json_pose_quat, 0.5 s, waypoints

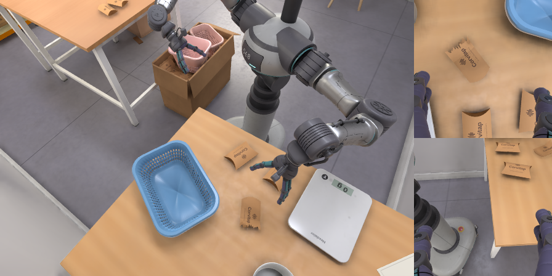R 313 -45 185, -32 74 -59, 90 43 4, 83, tips 0 -50 96, 8 49 97, -8 49 97. L 358 401 160, 43 -4 -90, 13 -99 11, 83, tips 0 50 96, 8 -49 97, -8 -49 97. Camera 569 508 699, -24 -47 -85, -86 50 -3
{"right": {"position": [0.313, -0.045, 0.185], "rotation": [0.370, -0.470, -0.759, -0.258], "gripper": 0.083, "thumb": [0.000, -0.050, 0.096], "index": [0.008, 0.049, 0.097], "middle": [-0.008, 0.049, 0.097]}, "left": {"position": [0.358, 0.401, 0.160], "rotation": [0.037, 0.972, 0.078, 0.217], "gripper": 0.083, "thumb": [0.000, 0.050, 0.096], "index": [0.008, -0.049, 0.097], "middle": [-0.008, -0.049, 0.097]}}

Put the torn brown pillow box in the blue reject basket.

{"right": {"position": [0.313, -0.046, 0.185]}, "left": {"position": [0.377, 0.413, 0.125], "rotation": [-0.021, 0.949, 0.255, 0.187], "gripper": 0.077, "thumb": [0.000, 0.041, 0.098], "index": [0.008, -0.042, 0.098], "middle": [-0.008, -0.042, 0.098]}}
